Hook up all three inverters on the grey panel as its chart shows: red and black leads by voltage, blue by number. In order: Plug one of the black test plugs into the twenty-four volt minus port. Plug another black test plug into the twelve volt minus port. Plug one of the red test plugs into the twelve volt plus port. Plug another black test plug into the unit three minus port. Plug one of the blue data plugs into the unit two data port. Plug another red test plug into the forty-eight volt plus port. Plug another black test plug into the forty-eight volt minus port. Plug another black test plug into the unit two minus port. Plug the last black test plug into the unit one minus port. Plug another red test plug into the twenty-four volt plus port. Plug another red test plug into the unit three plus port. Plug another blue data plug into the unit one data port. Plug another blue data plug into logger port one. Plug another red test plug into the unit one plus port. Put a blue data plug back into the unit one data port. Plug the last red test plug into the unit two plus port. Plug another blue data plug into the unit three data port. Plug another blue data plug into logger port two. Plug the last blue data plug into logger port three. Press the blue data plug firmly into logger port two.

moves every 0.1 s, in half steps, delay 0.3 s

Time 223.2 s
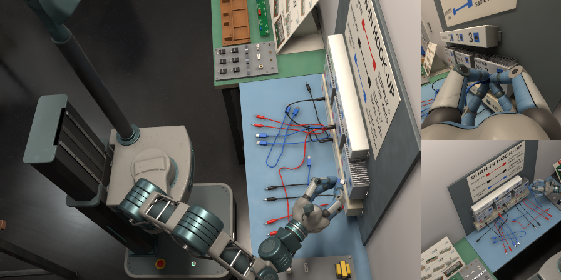C560 R541784366570502572548573451008t500481654i510500651m500508650r485500653e452744327

hold
hold
R506500500503500500500
R510502498
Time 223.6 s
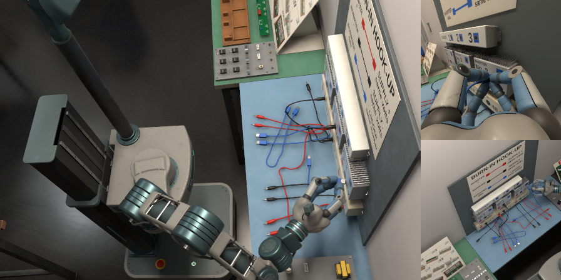C560 R542784366570502571548573451008t500481654i511500651m500508650r485500653e452744327

R513502498503500500500
R511500499
R510498501
R510500501
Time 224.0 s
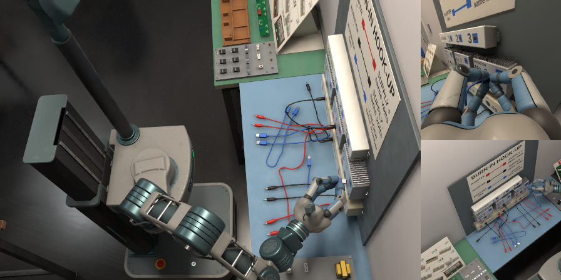C560 R543785366570501572548573452008t500481654i511500651m500508650r485500653e454746327

R507500495503500500500
R505502491506500500500e500516494
R505502488513502501500t500520489i478500485m500480486r527500482e487536494
R504502487516502501500t500523487i474500481m500477482r531500478e478552494
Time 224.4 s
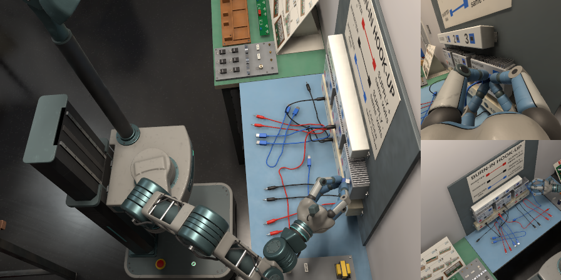C560 R545784366570501572548573452008t500481654i511500651m500508650r485500653e455746327

R505500488503504500500t500525484i471500477m500473478r534500474e475528501
R507498490487506499500e478492507
R504496493477508498500r534500474e475468512
R503496497479508500500t500525485m500475479e475466515
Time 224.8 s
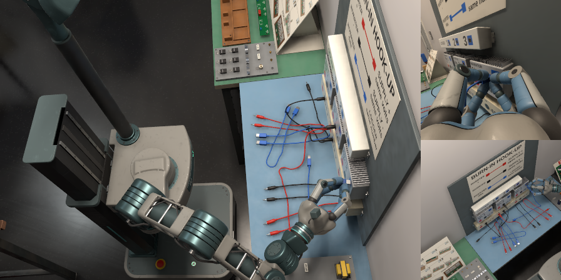C560 R545785365569496572548577458007t500481654i510500652m500507650r485500653e452754326

R504498496494510500500
R506502497510510501500
R507504498510510501500
R508502497504510501500
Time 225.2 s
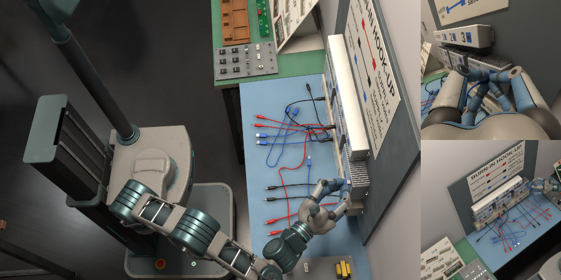C560 R546784364572504569546571447005t500482654i510500651m500506650r485500653e448749328

R504500496500508500500
hold
hold
R505500494499516501500
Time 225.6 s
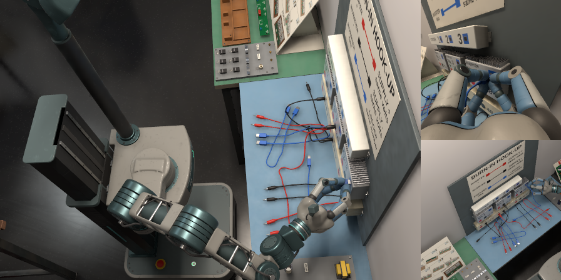C560 R546784364576501565543574449006t500482654i510500651m500506650r485500653e448748329

R506500497499530501500
R506500500497538500500
R506500505496540502500
R509500502497540503500
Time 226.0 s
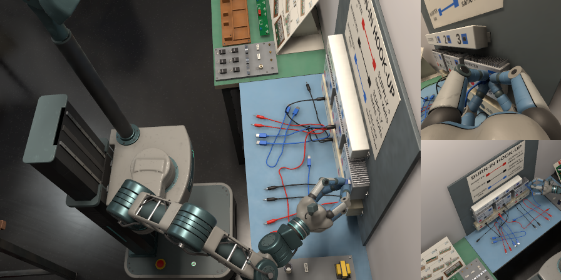C560 R546784364580501560539574445006t500482654i510500651m500506650r485500653e445745332

R511500502499536501500
R516502501497524500500
R518500501
R521500500
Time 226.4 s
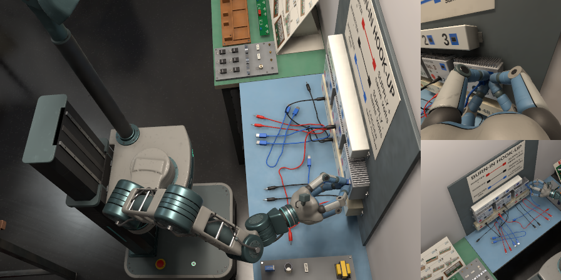C560 R546784364593503537523574437005t500482654i510500651m500506650r485500653e440735342

R520500499
hold
hold
R513502501
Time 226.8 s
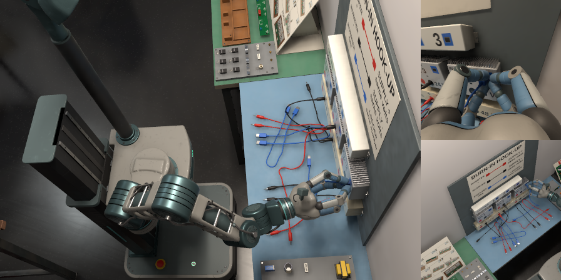C560 R547784364595503531519573435005t500482654i510500651m500506650r485500653e440734343

R504502501t500517491i481500487m500485489r524500484
R501500501t500501499i502500500m500506502r503500498
R500500503t500489503i518500505m500522507r487500503
R499500501t500488503i520500506m500523507r484500504
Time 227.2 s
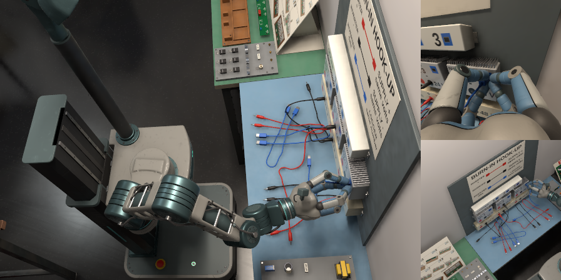C560 R547784364595503531519573434005t500482654i510500651m500506650r485500653e440734343

R496500502t500489503i516500505m500517505r484500504
R487500494t500496501i514500504m500511503r488500503
R477500487t500500501i510500503m500504501
R470496489494500500500t500502500i502500501m500501501e467498497
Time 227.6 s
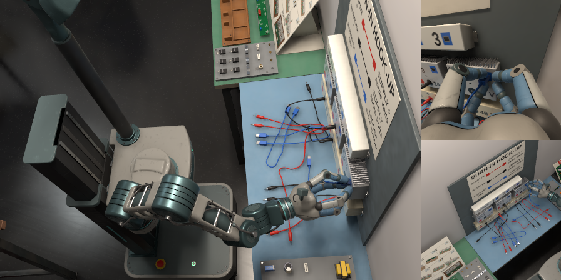C560 R547784364595503530519573434033t500472657i521500654m500524655r474500656e439733344

R470490494487498502500t500503500i497500500m500498500r502500500e461484505
R459480500476498503500t500506497i489500496m500491497r511500496
R448474498463498502500t500503500i496500500m500497500r506500499
R438472500448494504500t500504499i495500498m500495498r506500498
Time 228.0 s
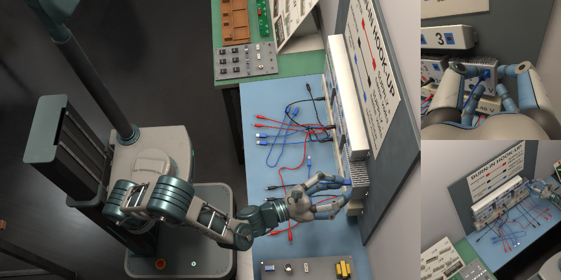C560 R542784362595504530518571432040t500470658i532500658m500530657r466500658e434732343

R438480503435490506500t500509497i487500495m500488495r513500495
R444490505422484508500t500501500i498500500m500498500r502500500
R454500509417478508500t500505498i491500497m500491497r509500497
R465512509411472508500t500494503i508500504m500508504r494500504
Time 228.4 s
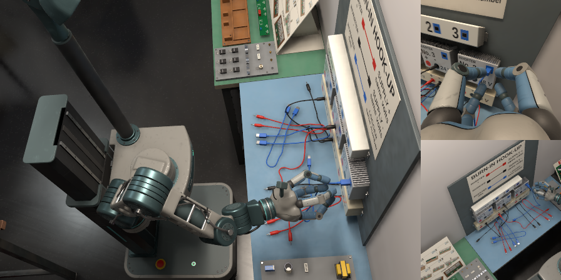C560 R531779362594515530519548414030t500475657i525500656m500524656r474500656e418722348

R469520513410466510500m500507503r495500503
R471524514411462511500t500495502
R472524515413456513500
R472528515416450512500
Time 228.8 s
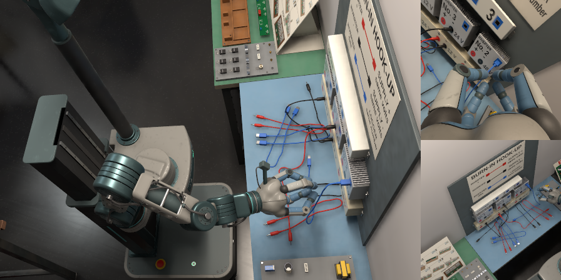C560 R521781363588538529534492406024t500477656i520500655m500520655r479500655e406716354

R471530517418444512500
R468532517423440513500
R470534516427436515500
R468536514433432517500
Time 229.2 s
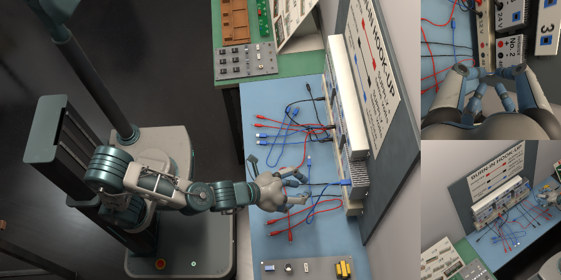C560 R515787366575562524563446443032t500474657i526500658m500526657r475500657e403714357

R468538514436428520500
R471540511440424521500
R473542508446420521500
R478544507450416522500
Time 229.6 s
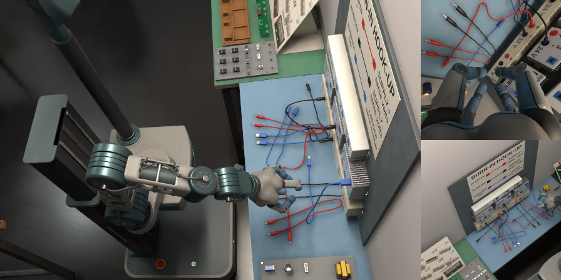C560 R507795369557580519580441509033t500474657i526500658m500526657r475500657e405714358

R479544505454414523500e551512509
R480544504460412526500e556516510
R479542502467412527500
R484542499473410530500
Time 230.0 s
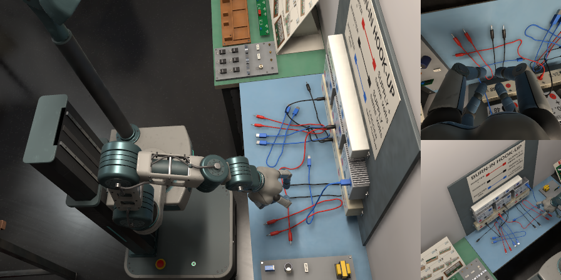C560 R501804371534593512562468572033t500474657i526500658m500526657r475500657e414715359

R484542496479410532500
R483540495486408533500
R486538495490408534500
R488536492496408534500
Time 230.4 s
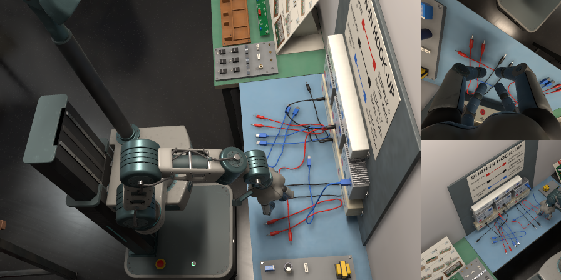C560 R496813370509600504508495600033t500474657i526500658m500526657r475500657e427718361

R491536492502412537500
R493532493506422535500e567536515
R496528496507434531500
R496518496507454522500
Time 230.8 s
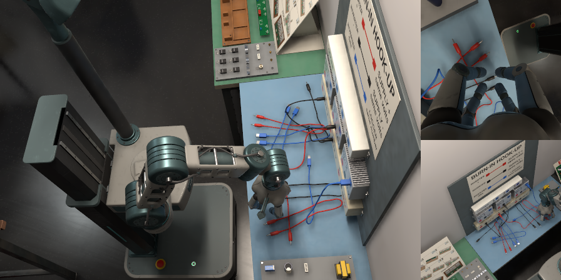C560 R493821369483599496445494584033t500474657i526500658m500526657r474500657e443723364

R499512499505470513500
R500506500503484506500
R499502499
hold
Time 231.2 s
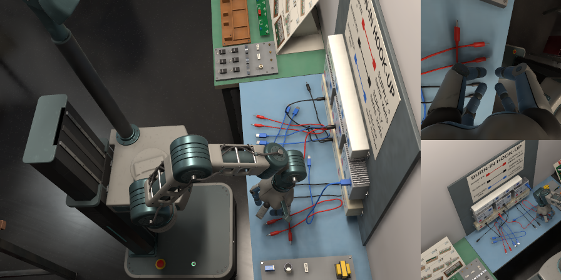C560 R491826368467594491419476554033t500474657i526500658m500526657r474500657e452728366

hold
hold
R506516487497500506500
R510532474496500510500
R514546467496500513500
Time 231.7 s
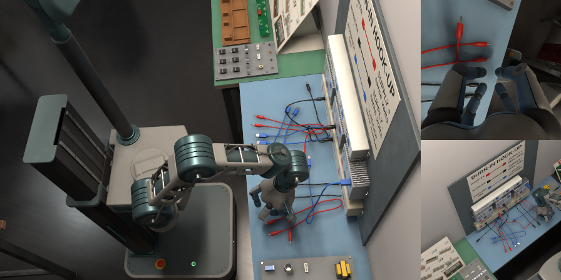C560 R491826367466593490417475550033t500474657i526500658m500526657r474500657e452728366

R513550468496500510500
R506544481
R503534494
R499516499
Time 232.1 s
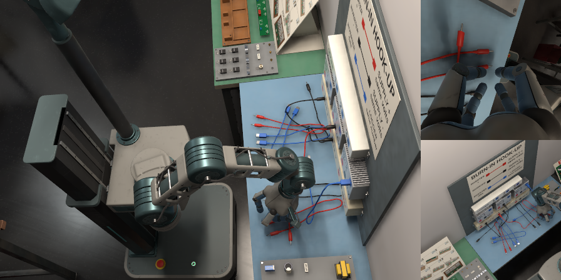C560 R493833362459591489419470550033t500474657i526500658m500526657r474500657e462734366

Rt500499501i499500500
Rt500507497i485500493m500486494r512500495
R497510500t500516492i471500484m500472485r525500486
Rt500522488i464500477m500464478r533500479
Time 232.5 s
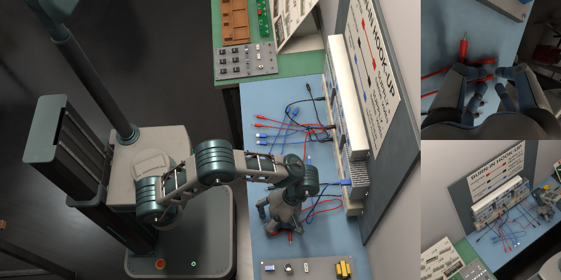C560 R494838360459590488419470551030t500476656i526500658m500526657r477500656e464736366

Rt500514492i479500486m500478486r522500486
Rt500513494i485500491m500484490r520500488
Rt500511494r519500488
R499502499t500509496i489500494m500487493r516500491
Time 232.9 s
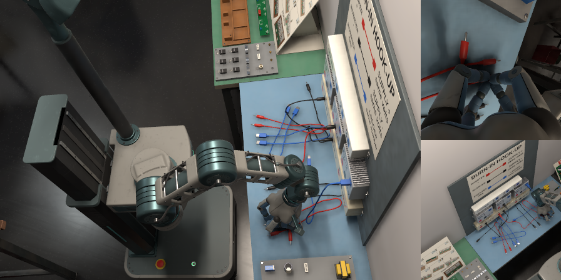C560 R494839360458590488419470551006t500484653i508500649m500510650r488500652e464737366

R499504499t500512494i484500490m500483489r520500487
Rt500509496i488500493m500487492r516500490
Rt500512493i484500489m500483488r520500486
Rt500515491i480500486m500479485r524500483
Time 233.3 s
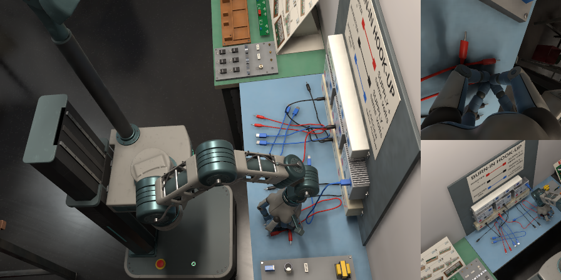C560 R494839360458590488419470551006t500485653i508500650m500510651r488500652e464736366

R499502499t500518489i477500482m500475481r528500479
R499498499t500519488i475500480m500473479r530500477
R499494499t500520488i474500479m500472478r531500476
R500488500t500517489i477500481m500475480r528500478
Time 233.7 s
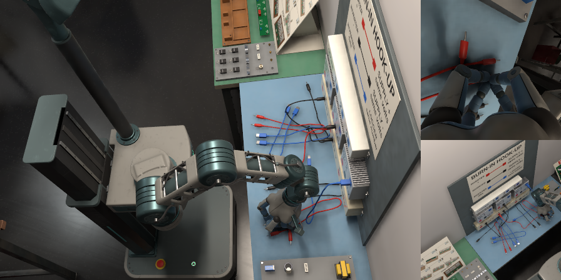C560 R494839360458590488419470550006t500485653i508500650m500510651r488500652e464736366

R501476501t500513493i484500488m500481487r522500485
R501466501t500507497i491500494m500489493r515500491
R500464500t500504498i495500497m500493496r510500494
R500470500
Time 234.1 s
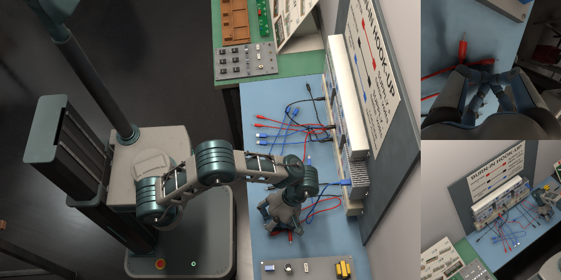C560 R493837360458590488419469551005t500485652i507500650m500510651r488500652e463735366

R500482500t500505498
hold
hold
hold
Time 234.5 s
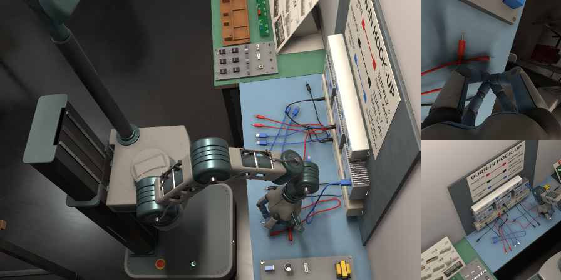C560 R494830360458590488419470551007t500484653i509500651m500511652r487500653e461732366

R505496507496510496500
R508490515491524486500
R512482525483544474500e462488500
R516476533480562466500
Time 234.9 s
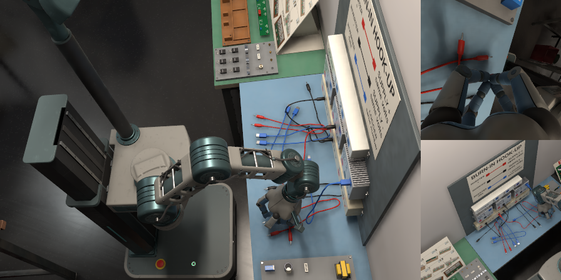C560 R494830360458590488420470551007t500485653i509500651m500511652r487500653e461732367

R523472540481576458500t500507497i492500495m500490494r512500493
R528472544484584455500t500510495i487500492m500486491r517500489
R530472544489588455500t500513493i484500489m500482488r521500486
R530470544494588456500t500515490i480500485m500478484r525500482
